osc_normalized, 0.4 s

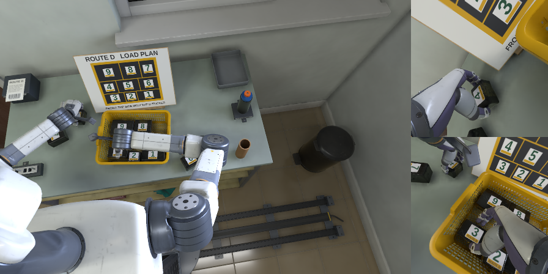R 423 60 41, -31 35 -88, 94 -1 -34, 53, tips 15 13 124, 24 81 125, 6 80 126, -10 40 66, -22 39 59. L 619 246 27, 4 32 -95, -99 14 0, 60, tips 15 -8 124, 23 -84 125, 6 -84 125, -10 -40 58, -21 -40 52. Base. Camera 46 -255 1052, 35 -6 -93, -15 -99 1

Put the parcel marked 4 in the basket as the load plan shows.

[-0.013, 0.005, -0.008, 0.000, 0.000, 0.000, 0.01, 0.001, -0.009, 0.000, 0.000, -0.003, 0.000, 0.000, 0.002, 0.001, 0.000, 0.001, 0.006, 0.000, 0.000, 0.000, 0.000, 0.000, 0.143, 0.000, 0.000, 0.000, 0.06, 0.000, 0.000, 0.000, 0.000, 0.000, 0.000, 0.000, 0.000, 0.000, -0.002, -0.015, -0.016, -0.003, -0.008, -0.007, 0.000, 0.000, 0.000]
